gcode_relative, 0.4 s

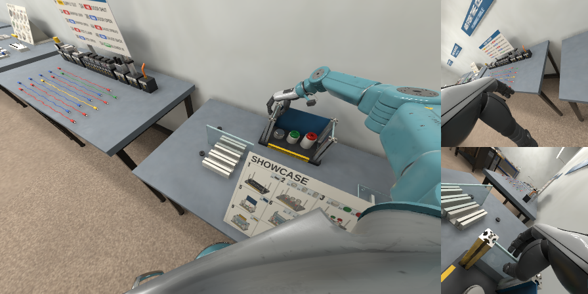R 573 -466 931, 4 5 -100, 76 65 7, 22, tips 14 27 124, 23 64 126, 6 64 125. L 423 377 1213, 0 0 -100, -100 0 0, 96, tips 15 12 123, 21 -106 124, 4 -106 125. Base. Head -20 52. Camera 127 -26 1390, 58 -21 -79, -34 -94 0

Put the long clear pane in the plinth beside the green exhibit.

T1 G91 G1 X0.0 Y0.0 Z6.0 A0.0 B0.0 C0.0 S23.3
